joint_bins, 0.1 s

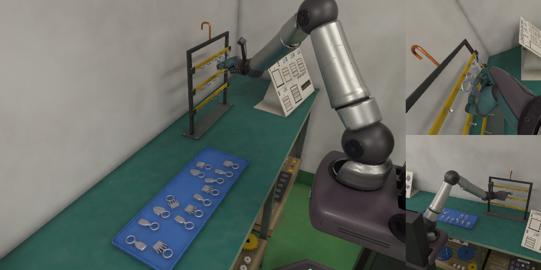R joints 30 39 -7 91 6 -25 78, 656 -400 1084, 95 -2 -32, -2 -100 0, 17, tips 17 25 107, 18 68 108, 6 45 62, -10 43 56, -22 42 51. Torso joints 675. Base. Camera 148 719 1496, 40 -74 -54, -89 -46 -1

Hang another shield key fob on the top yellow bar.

128 128 128 128 128 128 128 4 128 128 128 128 128 128 128 128 128 128 128 128 128 128 128 128 128 128 128
